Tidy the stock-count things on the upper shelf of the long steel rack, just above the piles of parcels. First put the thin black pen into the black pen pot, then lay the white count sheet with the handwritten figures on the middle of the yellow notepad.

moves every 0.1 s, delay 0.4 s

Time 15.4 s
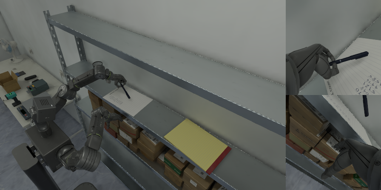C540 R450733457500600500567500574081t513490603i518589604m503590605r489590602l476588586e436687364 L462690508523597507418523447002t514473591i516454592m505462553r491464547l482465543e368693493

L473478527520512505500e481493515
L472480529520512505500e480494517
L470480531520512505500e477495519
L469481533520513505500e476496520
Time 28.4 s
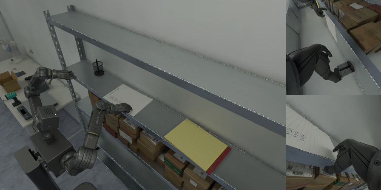C540 R473712462541590518582456536036t513506604i513573606m505537562r491533556l482533550e430697371 L370687531537544582409500541026t513487591i513434591m505463562r491466556l482467550e286719524

hold
Ri500497500
hold
hold
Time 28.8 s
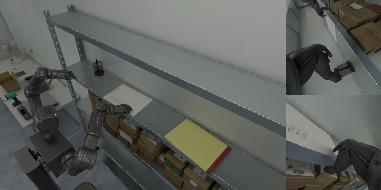C540 R473714462541589518582455536037t513506604i513575605m505537562r491533556l482533550e431698371 L370687531537544582409500541026t513487591i513434591m505463562r491466556l482467550e286719524

R499500498i500498499
Ri500498500
R499500497
R497500495
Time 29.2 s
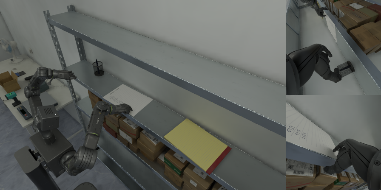C540 R473713462541590518582456536037t513506604i513573605m505537562r491533556l482533550e430697371 L371687531537544582409500541026t513487591i513434591m505463562r491466556l482467550e286719524

R493501491
R488501486
R486500484
R487500484
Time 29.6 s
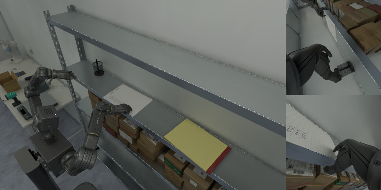C540 R473713462541590518582456536036t513506604i513572605m505537562r491533556l482533550e430698370 L370687531537544582409500541026t513487591i513434591m505463562r491466556l482467550e286719524

R490498488502500496500
R493496493505500489500t500502500
R496495496508500482500t500507500i500493500
R498496497509500479500t500513500i500489500
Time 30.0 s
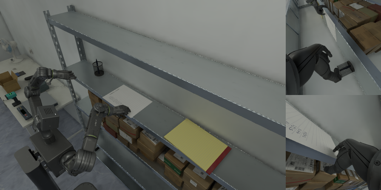C540 R470714458541589518582455536037t513506604i513573605m505537562r491533556l482533550e429699366 L370687531537544582409500541026t513487591i513434591m505463562r491466556l482467550e286719524

R500497497510500478500t500512500i500488500
R501499498510500478500t500510500i500489500
R502500498510500478500t500504500i500495500
R501500498510500478500i500496500
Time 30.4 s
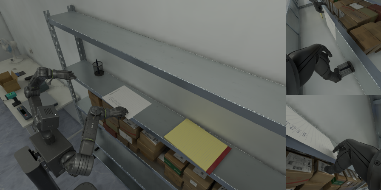C540 R468712456553582523575442532031t513510604i513568605m505537562r491533556l482533550e427700362 L370687531537544582409500541026t513487591i513434591m505463562r491466556l482467550e286719524

R501500498510500478500t500502500
R501500498509499478500t500504499i501493498l501500499
R500500498507499483500t500499500i500499500l501500500
Rt500502500i500498500
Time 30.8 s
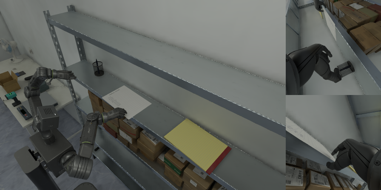C540 R469711456572562531557422524014t513520604i513557605m505537562r491533556l482533550e428701360 L370687531537544582409500541026t513487591i513434591m505463562r491466556l482467550e286719524

Rt501510498i501491498m500500498r500501498l500500499
Rt500501500i500502500m500500499r501500499l500500499
R499499499i499503500m500500501r501500500l500500501
Ri499507501m500500501r500500501l500500501
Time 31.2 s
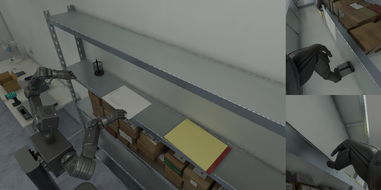C540 R470711456584541537537409516011t513522604i513553605m505537562r491533556l482533550e430703360 L370687531537544582409500541026t513487591i513434591m505463562r491466556l482467550e286719524

hold
Rt500503501i500498501
Rt500505500i500497500
Ri500496500
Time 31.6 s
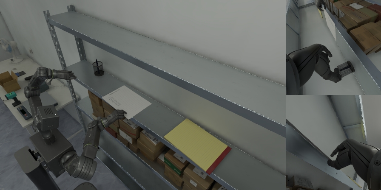C540 R470711456584539537536408516009t513524604i513554605m505537562r492534555l482533550e430703360 L370687531537544582409500541026t513487591i513434591m505463562r491466556l482467550e286719524

Rt499505500i500494500
hold
Rt500504500i501495500
Rt500505500i501494500
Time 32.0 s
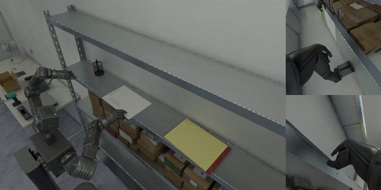C540 R470711456584539537536408516006t513526604i513553605m505537562r491534555l482533550e430703361 L370687531537544582409500541026t513487591i513434591m505463562r491466556l482467550e286719524

Ri501494500
Rt500504500i501494499
Rt500505500i501494498
Rt500506500i501494498
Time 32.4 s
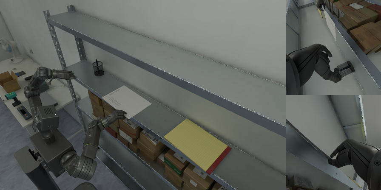C540 R470711456584539537536408516000t512531604i514547606m505537562r491534555l482533550e430703361 L370687531537544582409500541026t513487591i513434591m505463562r491466556l482467550e286719524

Rt500507499
Ri500496499
Rt501506498i500495499m500500499r500500499l501500499
R499497499m500500498r500500498l501500498
